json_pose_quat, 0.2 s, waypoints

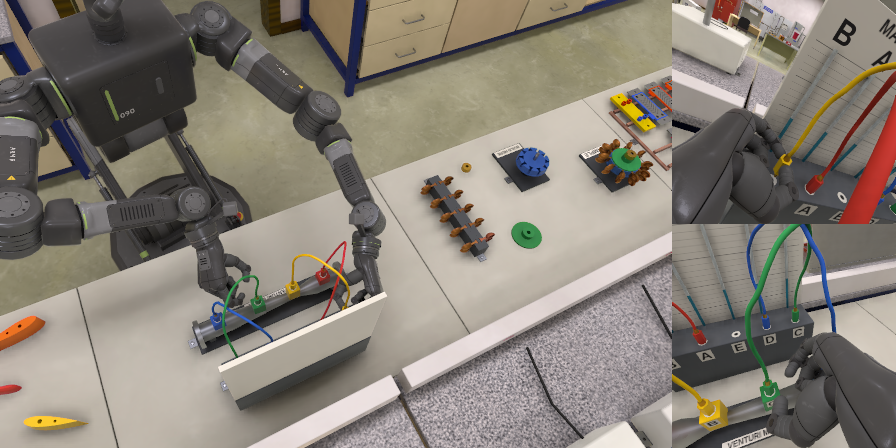R 597 -42 120, 45 43 -79, 69 -73 0, 13, tips 17 27 106, 17 67 107, 6 44 74, -10 40 66, -21 39 59. L 769 87 131, 13 -91 -39, -99 -10 -10, 3, tips 18 -34 106, 18 -58 107, 6 -45 62, -10 -43 56, -22 -42 51. Base. Camera 1006 -205 1120, -36 36 -86, 62 78 7
{"right": {"position": [0.597, -0.042, 0.120], "rotation": [0.122, -0.878, -0.349, -0.302], "gripper": 0.013, "thumb": [0.017, 0.027, 0.106], "index": [0.017, 0.067, 0.107], "middle": [0.006, 0.044, 0.074], "ring": [-0.010, 0.040, 0.066], "little": [-0.021, 0.039, 0.059]}, "left": {"position": [0.769, 0.087, 0.131], "rotation": [0.339, 0.600, -0.577, 0.438], "gripper": 0.003, "thumb": [0.018, -0.034, 0.106], "index": [0.018, -0.058, 0.107], "middle": [0.006, -0.045, 0.062], "ring": [-0.010, -0.043, 0.056], "little": [-0.022, -0.042, 0.051]}, "base": [0.000, 0.000, 0.000]}

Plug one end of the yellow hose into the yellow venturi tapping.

{"right": {"position": [0.597, -0.042, 0.121], "gripper": 0.014, "index": [0.018, 0.068, 0.107], "middle": [0.006, 0.044, 0.073], "little": [-0.021, 0.039, 0.060]}, "left": {"position": [0.769, 0.088, 0.130], "gripper": 0.000, "thumb": [0.019, -0.040, 0.103], "index": [0.019, -0.051, 0.104], "middle": [0.006, -0.044, 0.063], "ring": [-0.010, -0.044, 0.055]}}
